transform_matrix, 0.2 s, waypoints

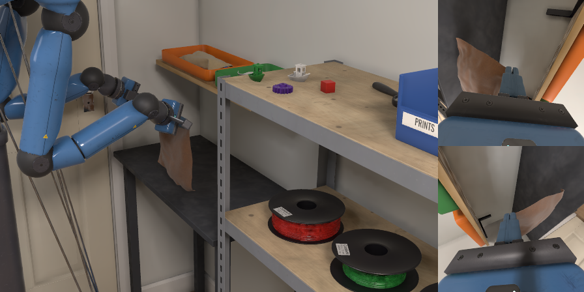R 446 -124 274, 75 43 -50, -43 -25 -87, 0. L 442 123 275, 87 0 -50, 50 1 87, 2. Base. Camera -367 -1725 899, 47 81 -36, 86 -50 0
right matrix: 0.499 -0.433 0.750 0.446 -0.867 -0.249 0.433 -0.124 -0.001 -0.866 -0.500 0.274; gripper: 0.000
left matrix: -0.007 0.500 0.866 0.442 1.000 0.007 0.005 0.123 -0.003 0.866 -0.500 0.275; gripper: 0.002
base: 0.000 0.000 0.000

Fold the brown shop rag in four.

right matrix: 0.493 -0.435 0.753 0.444 -0.870 -0.248 0.427 -0.125 0.001 -0.866 -0.501 0.268
left matrix: -0.007 0.500 0.866 0.440 1.000 0.005 0.005 0.124 -0.002 0.866 -0.500 0.267; gripper: 0.000
